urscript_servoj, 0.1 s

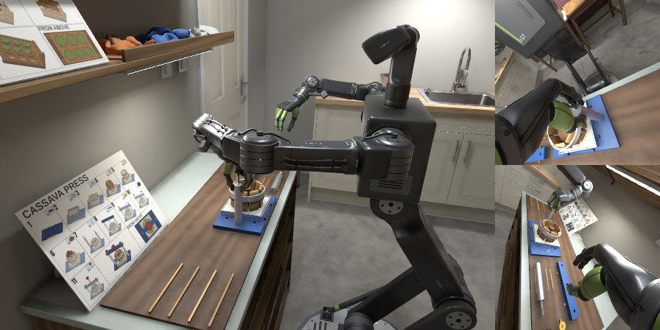R joints 117 96 -108 114 124 -56 -44, 392 -332 243, 17 22 -96, 56 78 27, 40, tips 15 19 124, 23 75 125, 7 75 125, -10 40 66, -21 40 59. L joints 92 19 -94 64 124 -108 -121, 463 104 171, 0 0 -100, 99 16 0, 17, tips 15 -29 124, 24 -60 125, 6 -61 126, -10 -43 56, -22 -42 51. Torso joints 431. Base. Camera 161 1078 699, 25 -88 -40, -96 -27 0
servoj([2.0383, 1.6730, -1.8886, 1.9904, 2.1689, -0.9847, -0.7632]) # right
rq_move(148) # right
set_thumb([0.015, 0.019, 0.124]) # right
set_index([0.023, 0.075, 0.125]) # right
set_middle([0.007, 0.075, 0.125]) # right
set_ring([-0.010, 0.040, 0.066]) # right
set_little([-0.021, 0.040, 0.059]) # right
servoj([1.6025, 0.3272, -1.6424, 1.1221, 2.1685, -1.8865, -2.1139]) # left
rq_move(209) # left
set_thumb([0.015, -0.029, 0.124]) # left
set_index([0.024, -0.060, 0.125]) # left
set_middle([0.006, -0.061, 0.126]) # left
set_ring([-0.010, -0.043, 0.056]) # left
set_little([-0.022, -0.042, 0.051]) # left
set_torso([0.431])
set_base([0.000, 0.000, 0.0000])

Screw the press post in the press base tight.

servoj([2.0395, 1.6725, -1.8943, 1.9916, 2.1680, -0.9805, -0.7640]) # right
set_little([-0.021, 0.039, 0.059]) # right
servoj([1.6567, 0.2675, -1.7500, 1.0912, 2.1837, -1.9321, -2.3088]) # left
rq_move(246) # left
set_thumb([0.015, -0.030, 0.123]) # left
set_middle([0.006, -0.061, 0.125]) # left
set_ring([-0.011, -0.043, 0.055]) # left
set_little([-0.021, -0.041, 0.052]) # left
set_torso([0.433])
set_base([0.000, 0.000, -0.0004])
